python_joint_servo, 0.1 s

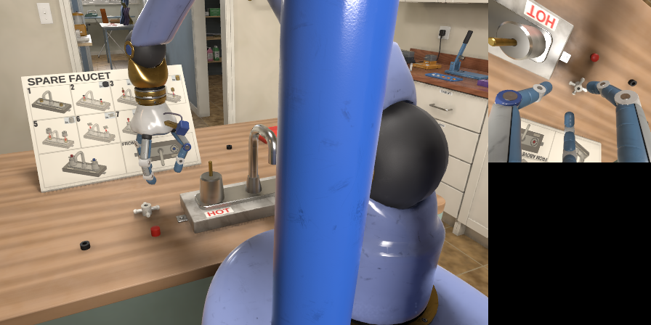R joints -16 35 8 97 -7 47 -62, 517 184 953, 2 0 -100, 1 100 0, 62, tips 0 -39 146, 34 19 147, -34 19 147. Torso joints 580. Base. Camera -218 254 1290, 86 -31 -41, -34 -94 -1
arm.servo_j([-0.280, 0.619, 0.142, 1.693, -0.121, 0.819, -1.086])
arm.gripper.move(0.062)
arm.move_thumb(0.000, -0.039, 0.146)
arm.move_index(0.034, 0.019, 0.147)
arm.move_middle(-0.034, 0.019, 0.147)
torso.move(0.580)
base.move(0.000, 0.000, 0.000)

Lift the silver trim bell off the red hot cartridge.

arm.servo_j([-0.239, 0.517, 0.112, 1.760, -0.081, 0.859, -1.017])
arm.gripper.move(0.061)
arm.move_index(0.033, 0.019, 0.147)
arm.move_middle(-0.033, 0.019, 0.147)
